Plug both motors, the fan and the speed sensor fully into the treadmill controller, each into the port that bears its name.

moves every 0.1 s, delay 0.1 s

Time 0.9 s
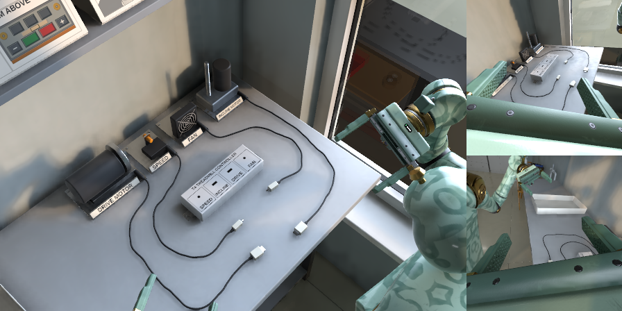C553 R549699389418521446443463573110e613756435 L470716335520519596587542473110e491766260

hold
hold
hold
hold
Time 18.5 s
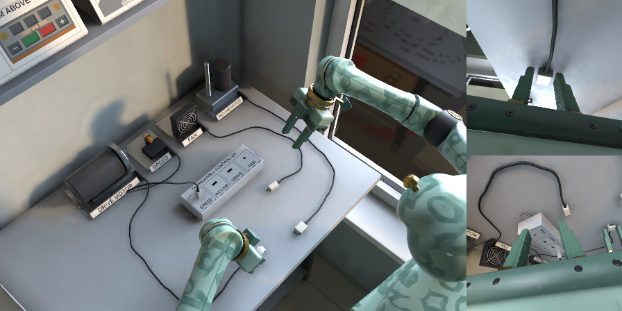C553 R530762456457588481545502411044e618737444 L507786388536589527439501579021e466752306

hold
L501500500
hold
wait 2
L500489501500502503500
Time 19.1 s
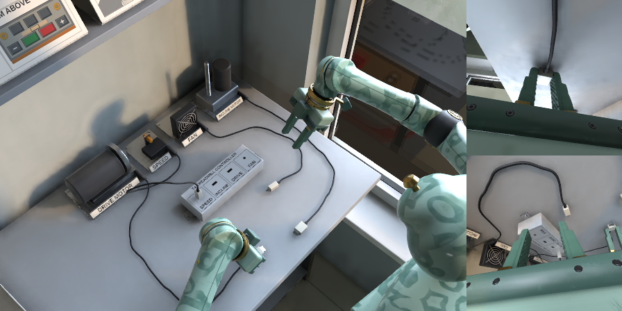C553 R530762456457588481545502411044e618737444 L507786388536589527439501579021e466752306

L499477505501505508500
L496467515501511516500
L492461526501516524500
L489462538501518528500
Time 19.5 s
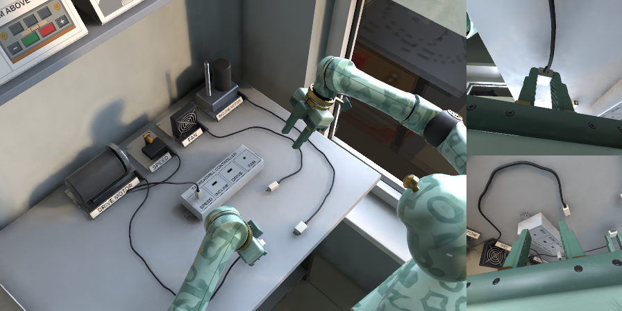C553 R530762456457588481545503411044e618737444 L505775392523594525449490586021e464742319

L487466545502518528500e513469558
L486472549502518528500e520477553
L485478552502518529500
L485485552503518529500
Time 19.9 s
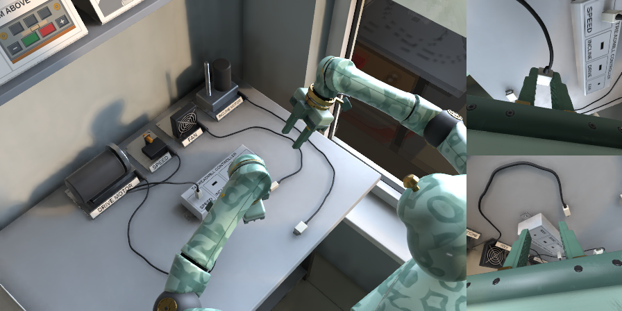C553 R530762456457588481545503411044e618737444 L499762413490596524483474595021e472731343

L486491549503519529500
L487497544503519529500
L489502539503519529500
L492507532503519528500
